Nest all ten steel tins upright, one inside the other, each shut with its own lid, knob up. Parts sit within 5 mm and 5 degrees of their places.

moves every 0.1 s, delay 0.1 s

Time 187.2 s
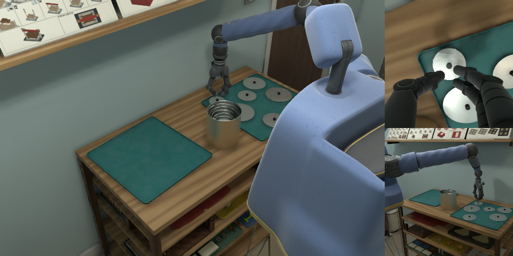C538 R534795697500600499594500535016t500480677i515518678m485519678e621662649

R500500498
hold
hold
hold
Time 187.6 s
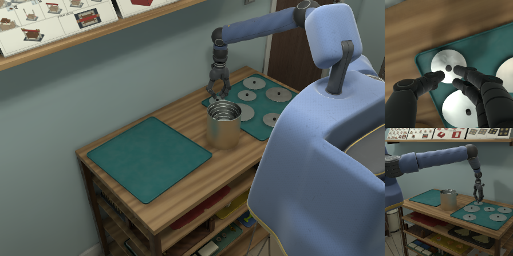C538 R534797697500600500594500535016t500480677i515518678m485519678e621663649

R500505498t500504500i500497500m500495500
R501510498t500505500i500496500m500494500
R501509498t500505500i500496500
R500504498t500505500i500496500m500494499
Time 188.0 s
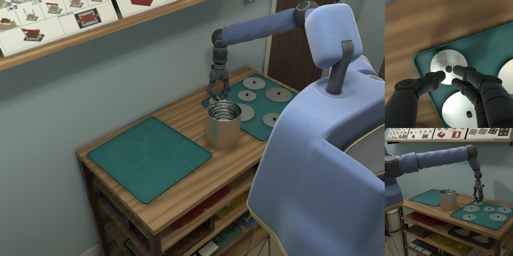C538 R534799697500600500594500535013t500482677i515517678m485517678e620665649

R500501498t500505500i500496500m500494499
Rt500505500i500496500m500495500
Rt500505500i500496500m500496500
Rt500499500i500495500
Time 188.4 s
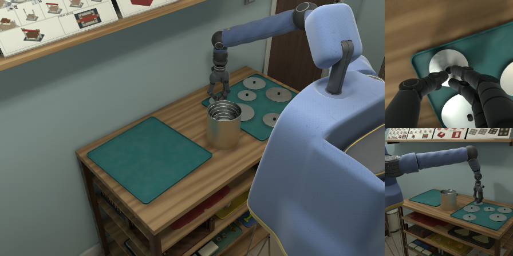C538 R534801697500600500594500535000t500488677i515512678m485509678e620666649

Rt500502499i500499499m500499499
Rt500504498i500497499m500498499
Ri500498498
Ri500498499
Rt500503499i500498499m500498499
R500498499t500504498i500497499m500497499
R500497499
Rt500505498i500496499m500496499
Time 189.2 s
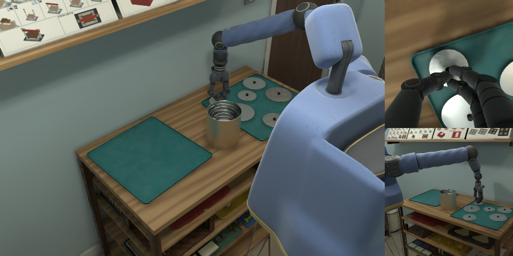C538 R534801697500600500594500535000t500493675i515510677m485506677e620666649

R500495499
R500485498
R500474497
R500460493i500496498
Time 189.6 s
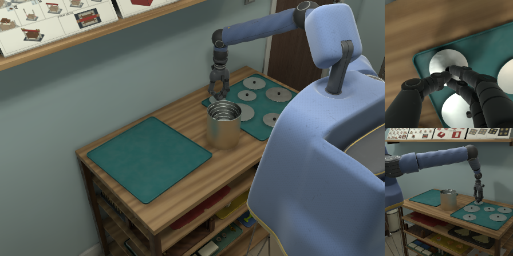C538 R534797697500600500594500535000t500493675i515510678m485505677e621665649

R501451488
R501447481t500506497i500495498m500496498
R500450473500501499500t500508496i500494497m500495497
R501455465t500509496i500492497m500494497e511476496
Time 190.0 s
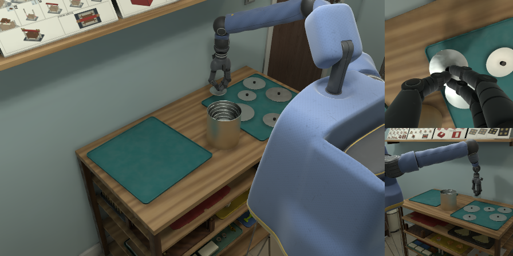C538 R534778691499600501594500535000t500493675i515509678m485505677e627654648

R502460459499501499500t500511495i500491496m500493497e513478496
R502465455499501500500t500512494i500490495m500492496e513481496
R501469451499502500500t500512494i500489495
R502474448t500513493m500491496
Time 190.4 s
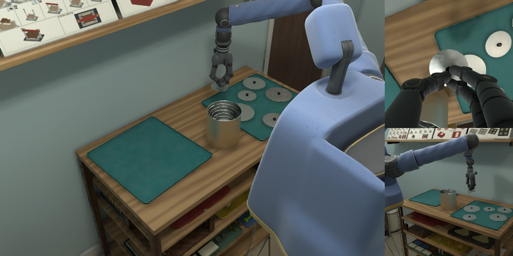C538 R535762675499600501594500533000t500493675i515510678m485504676e634643646

R502477446499502499500i500488495
R501480445499502499500
R501483445499502499500e500480494
R502485444e498474492
